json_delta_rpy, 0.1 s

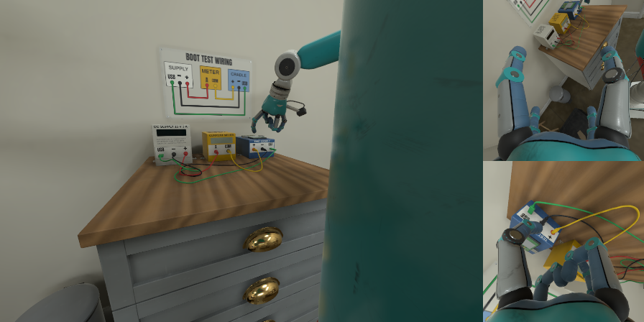R 367 -639 131, 41 -33 -85, 62 79 0, 82, tips 0 -48 122, 8 0 74, 0 48 123, -4 0 74. L 384 127 428, 26 -79 -55, -87 -45 23, 126, tips 0 73 123, 73 0 123, 0 -73 123, -73 0 123. Base. Head -58 13. Camera 127 -79 155, 52 -83 -23, -85 -53 0

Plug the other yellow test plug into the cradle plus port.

{"right": {"position": {"x": -9.5, "y": 6.6, "z": 10.9}, "rotation": {"roll": 0.6, "pitch": 0.6, "yaw": -0.1}, "grip": 1.00, "thumb": {"thumb_x": 0.0, "thumb_y": -4.4, "thumb_z": 0.6}, "index": {"index_x": 4.0, "index_y": 0.0, "index_z": -4.0}, "middle": {"middle_x": 0.0, "middle_y": 3.4, "middle_z": 0.0}}, "left": {"position": {"x": -0.3, "y": 0.0, "z": 0.1}}}
